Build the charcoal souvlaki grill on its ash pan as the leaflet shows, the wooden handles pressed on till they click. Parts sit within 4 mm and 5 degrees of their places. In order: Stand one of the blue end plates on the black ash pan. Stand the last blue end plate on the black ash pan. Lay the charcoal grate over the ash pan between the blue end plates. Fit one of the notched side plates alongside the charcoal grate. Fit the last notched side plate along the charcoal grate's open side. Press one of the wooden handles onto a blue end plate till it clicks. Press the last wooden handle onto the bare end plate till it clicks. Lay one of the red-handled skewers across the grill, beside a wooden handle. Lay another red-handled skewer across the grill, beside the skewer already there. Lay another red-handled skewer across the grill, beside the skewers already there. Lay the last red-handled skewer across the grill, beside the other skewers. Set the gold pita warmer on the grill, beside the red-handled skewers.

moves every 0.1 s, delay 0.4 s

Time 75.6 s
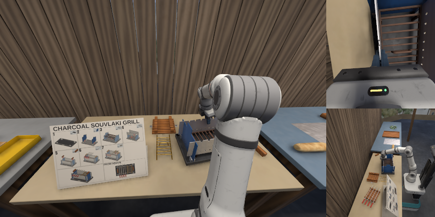C532 R572613388530595505518500402003e539523299

hold
hold
hold
hold
R499496500
R499489500
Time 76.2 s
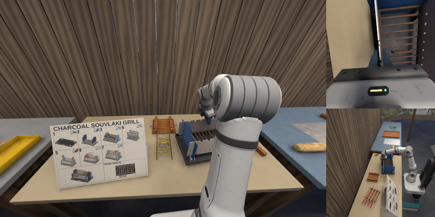C532 R572613388529596505519500402019e539523299

R500481500
R500476500
R500476500
R500481500
R500488500
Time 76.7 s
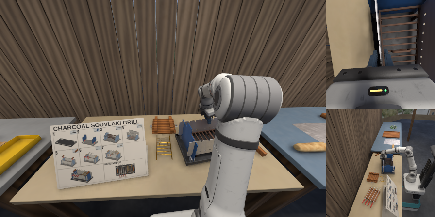C532 R572608388529596505519500402019e539523298

R500494500
R500498500
hold
hold
hold
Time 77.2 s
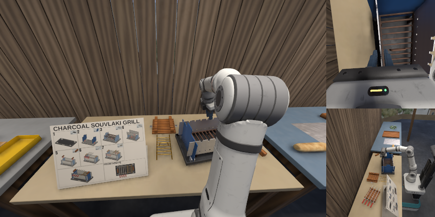C532 R572601388529596505519500402019e538522296

hold
R500500500
R500500501
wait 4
R500497500
R500492500e500492500
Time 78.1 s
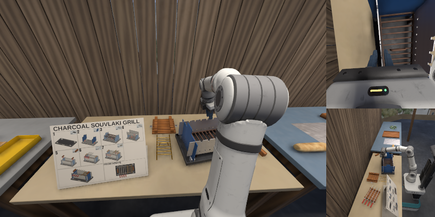C532 R572601388529596505519500402019e538522296

R500486499e500485500
R500481499e500479500
R500477500e500478499
R500471500e500477499
R500473500e500477499
R500476500e500477500
R500478500e500477501
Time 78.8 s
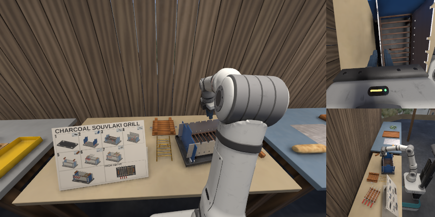C532 R572601388529596505519500402019e538521296

R501478500e500477500
R500477500e500477500
R500476500e500477500
R500476500e500477500
R500478500e500477500
